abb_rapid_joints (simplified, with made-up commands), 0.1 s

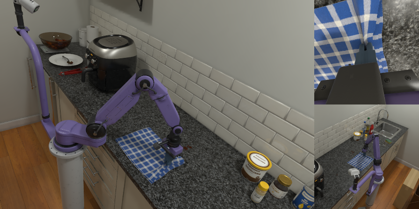R joints 50 -15 30 116 -1 33 -34, 366 -296 22, 0 -1 -100, 0 -100 1, 3. Camera -245 -765 809, 60 60 -53, 77 -62 16
MoveAbsJ [49.5,-15.0,30.4,116.4,-0.8,33.0,-33.8], v10, fine, tool0;
g_MoveTo 2.8;

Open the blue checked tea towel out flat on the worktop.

MoveAbsJ [47.9,-14.9,24.3,117.8,-3.4,36.8,-30.3], v300, fine, tool0;
g_MoveTo 5.4;
